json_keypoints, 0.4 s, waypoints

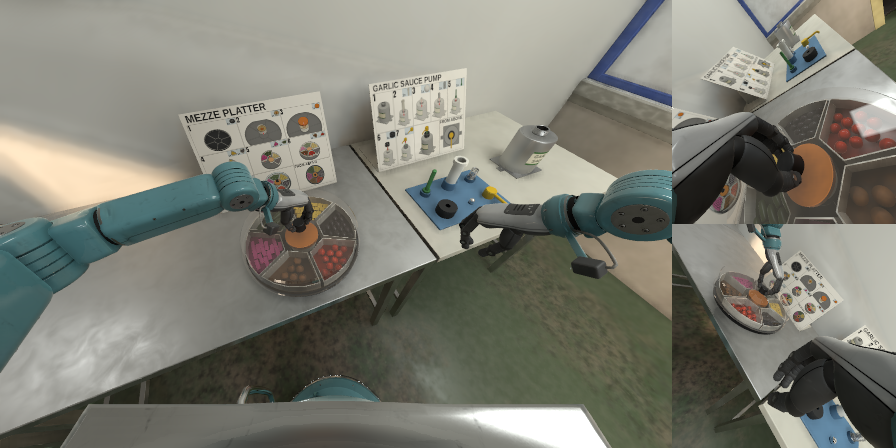R 400 -291 172, 0 0 -100, 73 68 0, 16, tips 15 31 124, 23 62 126, 7 62 125. L 520 99 98, 1 0 -100, -75 66 -1, 25, tips 15 -27 124, 24 -67 125, 6 -67 125. Base. Head 0 52. Camera 147 0 567, 62 0 -78, 0 -100 0
{"right": {"points": [400.4, -290.9, 292.4, 386.9, -303.7, 172.5, 413.5, -279.0, 172.4], "thumb": [14.8, 30.8, 124.5], "index": [23.3, 62.3, 125.6], "middle": [6.9, 61.8, 124.9]}, "left": {"points": [518.7, 99.7, 218.2, 502.9, 114.4, 98.0, 536.9, 84.5, 98.4], "thumb": [14.7, -26.7, 124.2], "index": [23.9, -66.8, 125.2], "middle": [6.0, -67.2, 125.2]}, "base": [0.0, 0.0, 0.000], "head": [0.000, 0.901]}

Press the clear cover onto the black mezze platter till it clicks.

{"right": {"points": [400.2, -290.6, 292.8, 386.9, -303.9, 172.9, 413.7, -279.2, 172.8], "thumb": [14.8, 29.7, 124.5], "index": [22.7, 61.9, 125.6], "middle": [6.9, 61.9, 124.8]}, "left": {"points": [518.8, 99.7, 207.7, 508.7, 109.6, 87.5, 531.6, 89.4, 87.9], "thumb": [17.9, -52.7, 115.5], "index": [21.9, -54.2, 121.4], "middle": [5.3, -54.8, 120.4]}, "base": [-0.2, 0.5, 0.000], "head": [0.001, 0.901]}
